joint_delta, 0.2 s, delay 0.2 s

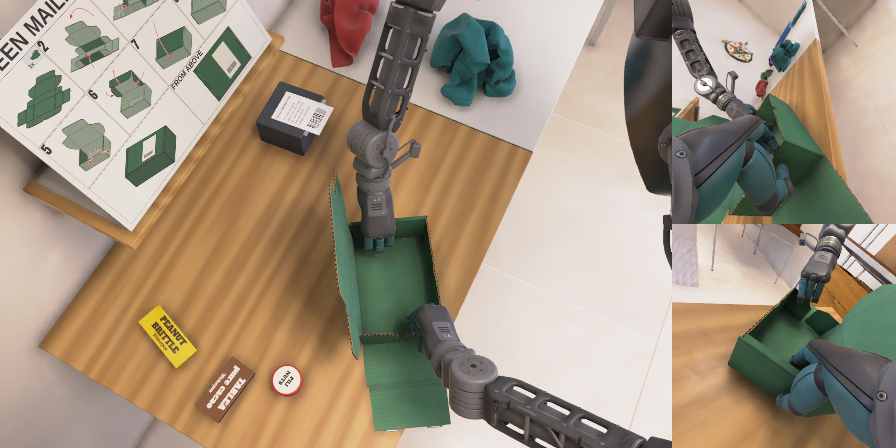R joints 68 5 -131 69 -59 21 116, 392 49 24, 5 -11 -99, -26 96 -12, 10, tips 12 40 123, 21 65 124, 5 65 124, -13 65 122. L joints -33 45 -16 105 88 -27 -105, 292 249 43, 39 -5 -92, -20 97 -14, 0, tips 17 -38 103, 19 -53 107, 7 -45 63, -10 -43 56. Torso joints 551. Base. Camera 346 551 1138, 11 -41 -91, -98 -18 -4

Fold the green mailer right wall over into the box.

R498501499501499498498490t505529486i499484495m500491498r501493498 L503496498490504498491500t502485492i503516490m500500500r500501501 B500500500
